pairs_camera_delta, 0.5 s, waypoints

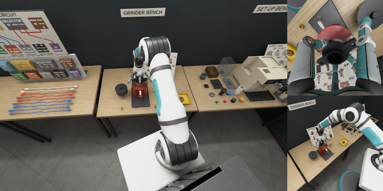R -34 -140 1062, 0 58 82, -7 -82 57, 69, tips 0 -42 146, 96 -31 143, 25 35 146, -24 34 146, -100 -33 140. Base. Camera 1007, 0 -58 -82

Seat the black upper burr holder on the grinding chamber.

position x=+0 y=+1 z=+3 rotation rx=+0.1 ry=+0.0 rz=+0.0 grip=-15 thumb thumb_x=+0 thumb_y=+18 thumb_z=-6 index index_x=+5 index_y=-1 index_z=-4 middle middle_x=-9 middle_y=-15 middle_z=-5 ring ring_x=+8 ring_y=-13 ring_z=-4 little little_x=+0 little_y=+0 little_z=+0 | base forward=+0 left=+0 turn_left=+0.0
